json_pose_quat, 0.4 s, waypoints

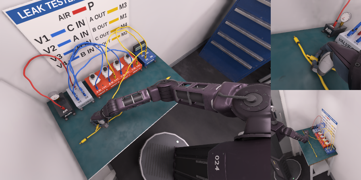R 559 -108 799, -3 42 -91, 99 -11 -9, 2, tips 15 27 90, 16 46 92, 5 37 53, -8 34 49, -17 31 46. Base. Camera 353 -13 1525, 5 -45 -89, -98 -19 4
{"arm": {"position": [0.559, -0.108, 0.799], "rotation": [0.174, -0.733, -0.645, -0.130], "gripper": 0.002, "thumb": [0.015, 0.027, 0.090], "index": [0.016, 0.046, 0.092], "middle": [0.005, 0.037, 0.053], "ring": [-0.008, 0.034, 0.049], "little": [-0.017, 0.031, 0.046]}, "base": [0.000, 0.000, 0.000]}

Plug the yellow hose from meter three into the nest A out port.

{"arm": {"position": [0.556, -0.122, 0.852], "rotation": [0.142, -0.714, -0.678, -0.101], "gripper": 0.000, "thumb": [0.018, 0.050, 0.076], "index": [0.021, 0.025, 0.075], "ring": [-0.008, 0.034, 0.048], "little": [-0.016, 0.031, 0.046]}}
